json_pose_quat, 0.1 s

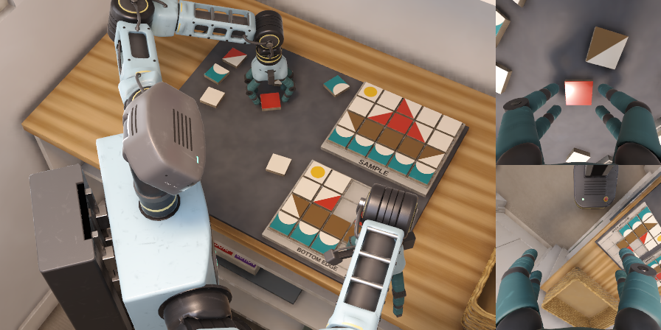R 372 -174 335, 0 0 -100, 0 100 0, 112, tips 19 -66 131, 19 66 131, -19 66 131, -19 -66 131. L 362 481 47, 0 0 -100, 99 -16 0, 54, tips 18 35 131, 19 -35 131, -19 -34 131, -19 35 131. Base. Camera 76 -668 1509, 10 54 -83, 97 -24 -4
{"right": {"position": [0.372, -0.174, 0.335], "rotation": [0.001, 0.000, -1.000, 0.000], "gripper": 0.112, "thumb": [0.019, -0.066, 0.131], "index": [0.019, 0.066, 0.131], "middle": [-0.019, 0.066, 0.131], "ring": [-0.019, -0.066, 0.131]}, "left": {"position": [0.362, 0.481, 0.047], "rotation": [0.001, 0.761, 0.649, 0.000], "gripper": 0.054, "thumb": [0.018, 0.035, 0.131], "index": [0.019, -0.035, 0.131], "middle": [-0.019, -0.034, 0.131], "ring": [-0.019, 0.035, 0.131]}, "base": [0.000, 0.000, 0.000]}

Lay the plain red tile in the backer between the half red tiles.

{"right": {"position": [0.372, -0.175, 0.335]}, "left": {"position": [0.362, 0.481, 0.045], "rotation": [0.000, 0.761, 0.648, 0.001], "index": [0.019, -0.034, 0.131], "middle": [-0.019, -0.035, 0.131]}}
